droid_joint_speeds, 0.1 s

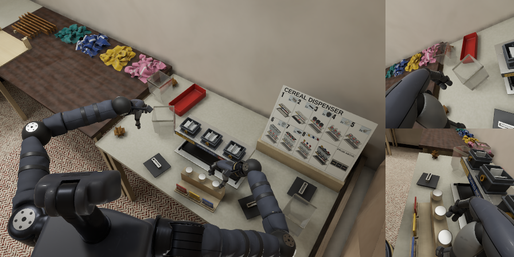R joints 16 61 -26 98 97 -58 -18, 463 -286 145, -24 35 -91, 82 57 0, 58, tips 15 10 124, 24 83 125, 6 83 125, -10 40 66, -21 39 60. L joints 94 25 -95 86 61 -69 66, 651 69 308, 0 1 -100, -100 3 0, 77, tips 15 -1 124, 24 -92 126, 6 -93 126, -10 -40 66, -22 -39 59. Torso joints 734. Base. Camera -196 -320 1337, 61 11 -78, 12 -99 -5

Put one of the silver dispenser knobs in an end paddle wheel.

[-0.01, -0.01, 0.00, -0.04, 0.01, 0.00, -0.04, 0.39, 0.000, 0.000, 0.000, 0.000, 0.000, 0.000, 0.000, 0.000, 0.000, 0.000, 0.000, 0.000, 0.000, 0.000, 0.000, 0.00, -0.01, 0.00, -0.02, 0.00, 0.00, -0.01, 0.20, 0.000, 0.000, 0.000, 0.000, 0.000, 0.000, 0.000, 0.000, 0.000, 0.000, 0.000, 0.000, 0.000, 0.000, 0.000, -0.001, 0.000, 0.000, 0.00]
